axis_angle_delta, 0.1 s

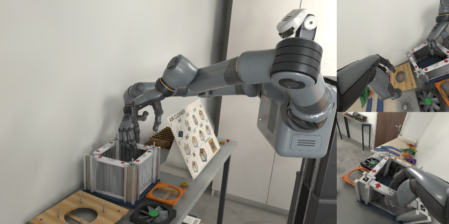R 616 -167 164, -27 9 -96, 37 93 -2, 19, tips 17 26 124, 25 61 125, 6 62 125, -14 62 121. L 559 119 354, 0 -1 -100, -98 20 0, 31, tips 17 -13 124, 26 -79 125, 6 -43 74, -13 -40 67. Base. Camera 502 1084 697, -1 -96 -29, -100 0 6

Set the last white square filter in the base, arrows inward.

right position: 0.0 0.0 0.0; gripper: 2.8; thumb: 0.0 -0.5 0.0; index: 0.1 0.7 0.0; middle: 0.0 0.6 0.0; ring: -0.1 0.7 0.0
left position: 0.0 0.0 0.0; thumb: 0.0 0.0 0.0; index: 0.0 0.0 0.0; middle: 0.0 0.0 0.0; ring: 0.0 0.0 0.0
base: 0.0 0.0 0.0
